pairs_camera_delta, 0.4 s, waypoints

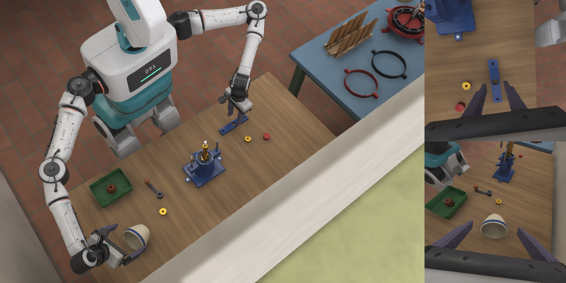R -305 353 1425, 33 -4 94, 81 52 -26, 128. L 102 -107 1767, -5 49 87, -62 -70 36, 49. Base. Camera 1546, 4 -49 -87

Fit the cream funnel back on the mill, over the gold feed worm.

R: position x=-1 y=+1 z=+0 rotation rx=-0.2 ry=-0.1 rz=+0.0 | L: position x=+0 y=+3 z=+9 rotation rx=+0.0 ry=+0.5 rz=+0.9 | base forward=+0 left=+0 turn_left=+0.0
